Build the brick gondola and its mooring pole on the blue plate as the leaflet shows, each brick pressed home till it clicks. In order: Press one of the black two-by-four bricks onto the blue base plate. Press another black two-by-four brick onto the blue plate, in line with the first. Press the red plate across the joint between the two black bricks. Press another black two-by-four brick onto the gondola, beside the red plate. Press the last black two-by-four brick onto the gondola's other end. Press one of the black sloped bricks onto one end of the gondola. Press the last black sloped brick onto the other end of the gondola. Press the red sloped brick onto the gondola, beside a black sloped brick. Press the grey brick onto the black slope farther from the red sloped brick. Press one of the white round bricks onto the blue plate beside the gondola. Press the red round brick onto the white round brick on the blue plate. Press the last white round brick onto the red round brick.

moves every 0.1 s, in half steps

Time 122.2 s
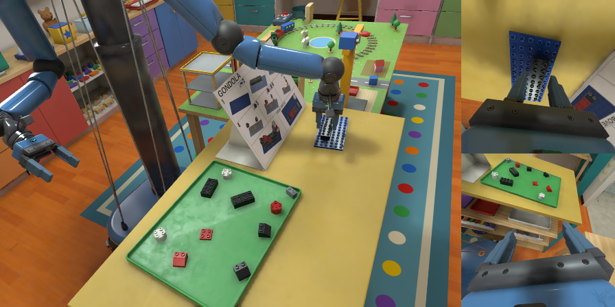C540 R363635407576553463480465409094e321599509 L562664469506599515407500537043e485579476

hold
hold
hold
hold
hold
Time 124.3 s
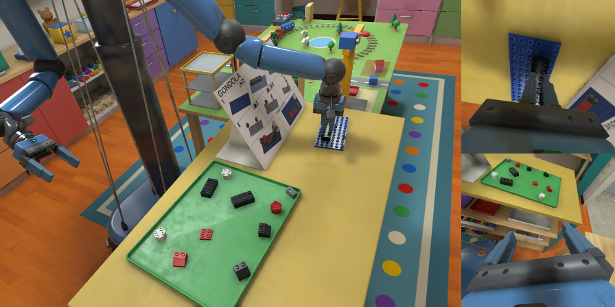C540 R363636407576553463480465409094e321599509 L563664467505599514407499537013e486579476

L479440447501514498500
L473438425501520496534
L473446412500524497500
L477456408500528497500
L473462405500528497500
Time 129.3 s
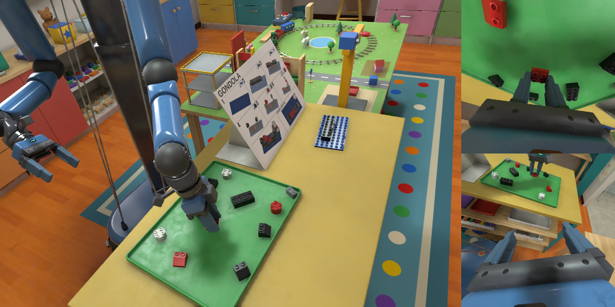C540 R363636407576553463480465409094e321599509 L471660373527596496505503600031e437592451

L589446521491476498500
L595456523492474497500
L596466529495474496500
L595474533496476495500
L596482539504476495500
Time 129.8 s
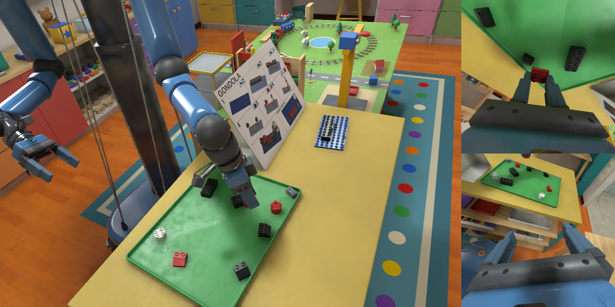C540 R363636407576553463480465409094e321599509 L497650381530595498481508598031e444592454

L598486543510474500500
L597490547513474502500
L593492552512476504500
L587496560509476504500
L579498569507474508500
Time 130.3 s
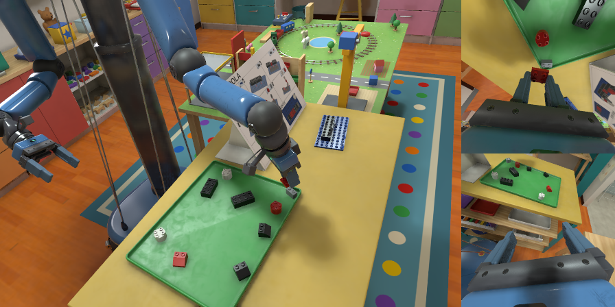C540 R363636407576553463480465409094e321599509 L523648396525596515458497591031e458586450

L573498577507474508500
L567500580504474505500
L562502584500474503500
L559502589502474501500
L555504591500474500500
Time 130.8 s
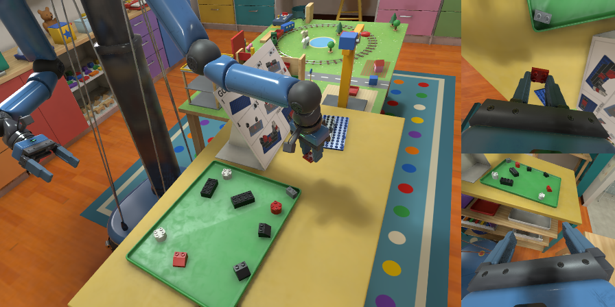C540 R363636407576553463480465409094e321599509 L541649419516596522437493577031e469583455

L551504593498474499500
L549506594500476497500
L547506595500476497500
L543508597500476497500
L541510598498476496500
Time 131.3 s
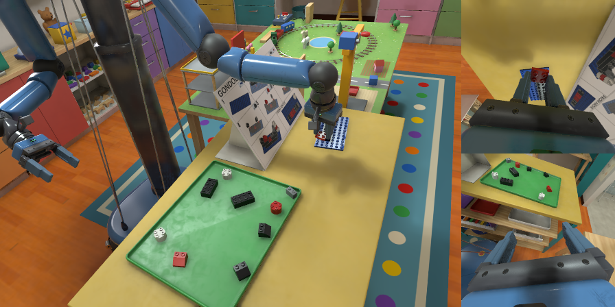C540 R363635407576553463480465409094e321599509 L554651446512596524420495560031e475584465

L540512597498476496500
L538512596498476496500
L537514598498476496500
L534518595498476496500
L525520576500482497500
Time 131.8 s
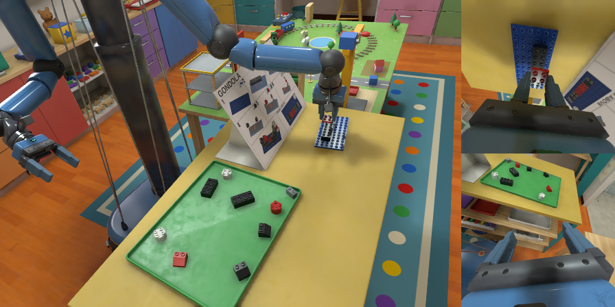C540 R363635407576553463480465409094e321599509 L564656472510597524408499540031e482582475

L517520550500488497500
L509516524
L501514506500498500500
L500508500
hold
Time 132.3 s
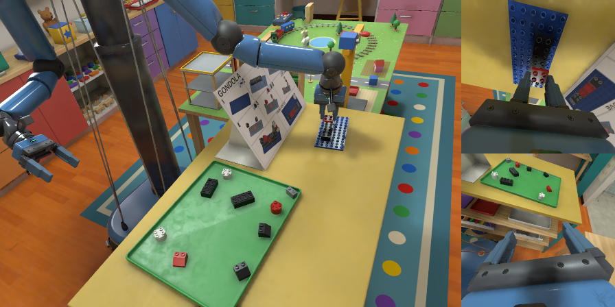C540 R363636407576553463480465409094e321599509 L566659477509597524407500536031e485580478

L500500500
hold
hold
L501514498
L505526496500498500500
L504524498
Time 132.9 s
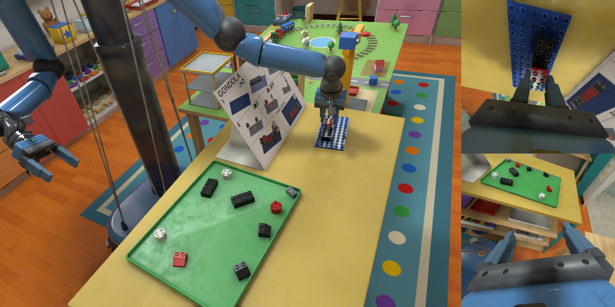C540 R363636407576553463480465409094e321599509 L566663476509597524407500536031e488577477

L501518498
L498512499
L500506500
L500508500
L497514500
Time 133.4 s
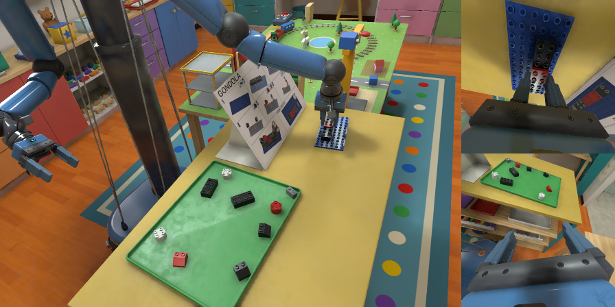C540 R362635407576553463480465409094e321599509 L566665476510596524407500536031e490575476

L494522501499500502500
L494528501499500504500
L494526501
hold
hold
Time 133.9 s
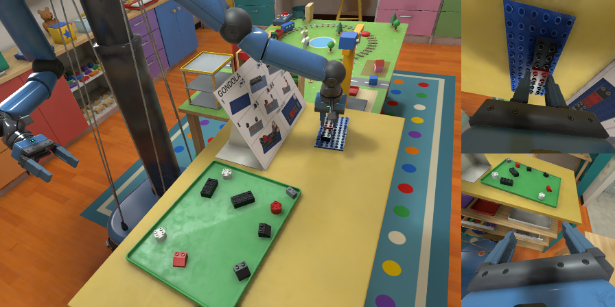C540 R362636408576553463480465409094e321599509 L566667476509597524407500536031e493572476

L497510500500500500500
L500502500500500500512
L500500500
hold
hold
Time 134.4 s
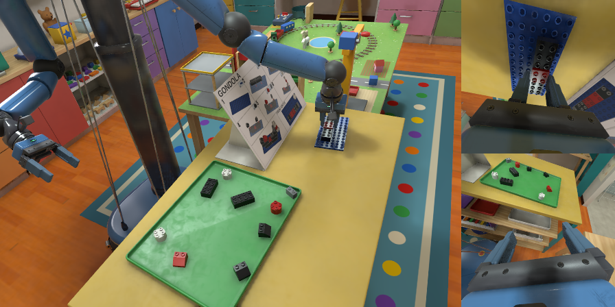C540 R363636407576553463480465409094e321599509 L566667476509597525407499536042e491574476

hold
hold
L501496498
L499478492
L493456480500504500500
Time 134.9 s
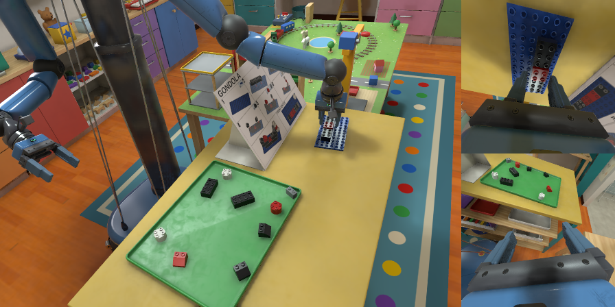C540 R363635407576553463480465409094e321599509 L566665475509597524407500536043e489576476

L485442456500510500500
L482438434500514497504
L478444419501516496500
L476454412501518496500
L474460411500518497500
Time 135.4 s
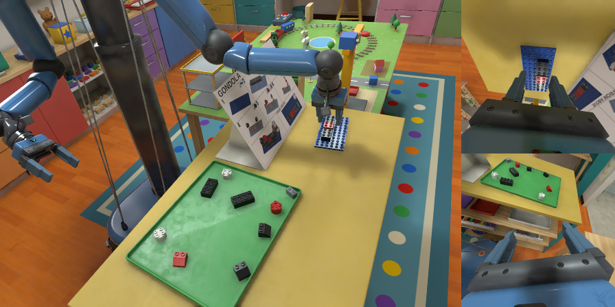C540 R363636407576553463480465409094e321599509 L560648455516596522413503549047e478583471

L471464408501518498500
L467470408501518498500
L464472408498518499500
L464474408497518498500
L464476408496518495500
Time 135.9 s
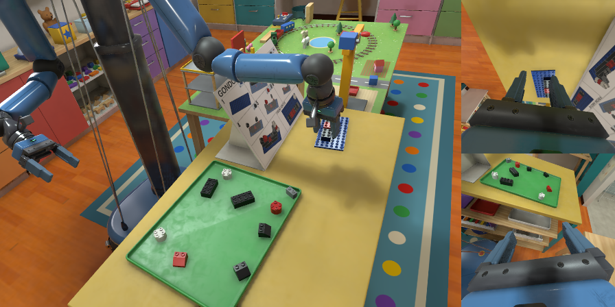C540 R363635407576553463480465409094e321599509 L551640429522596519423505564047e472585462

L460480410496520495500
L455482409496520495500
L451486411495518494500
L443492415495516496500
L435498424497516500500
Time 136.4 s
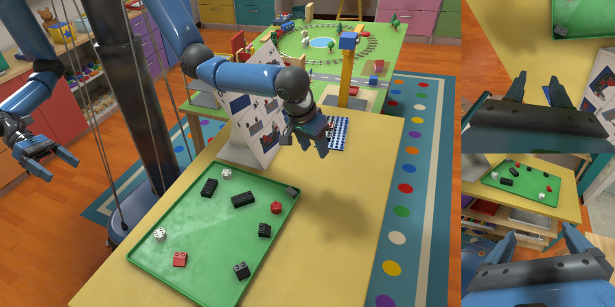C540 R363636407576553463480465409094e321599509 L537636404529595511436511576047e464586455

L426504432500518503500
L418510446505518504500
L410516460509518504500
L406526475509518504500
L407536491506518505500
